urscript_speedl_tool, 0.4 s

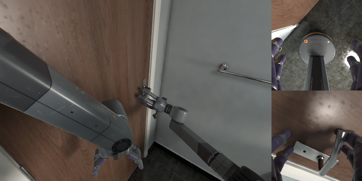R 48 565 736, -80 -1 60, -31 -85 -42, 100, tips 22 -69 177, 22 51 180, -22 70 177, -22 -69 177. L -69 547 278, 0 100 0, 99 0 16, 151, tips 22 88 176, 22 -88 176, -22 -88 176, -22 88 176. Camera 1539, 0 57 82, 100 0 0

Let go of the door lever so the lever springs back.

speedl(in_tool([0.001, 0.029, -0.203, 0.00, 0.02, 0.36]), a=5) # right
rq_move(0) # right
set_thumb([0.000, -0.021, 0.000]) # right
set_index([0.000, 0.070, -0.014]) # right
set_middle([0.000, 0.020, 0.001]) # right
set_ring([0.000, -0.019, 0.001]) # right
speedl(in_tool([0.000, 0.000, 0.000, 0.00, 0.00, 0.00]), a=5) # left
rq_move(0) # left
set_thumb([0.000, 0.000, 0.000]) # left
set_index([0.000, 0.000, 0.000]) # left
set_middle([0.000, 0.000, 0.000]) # left
set_ring([0.000, 0.000, 0.000]) # left
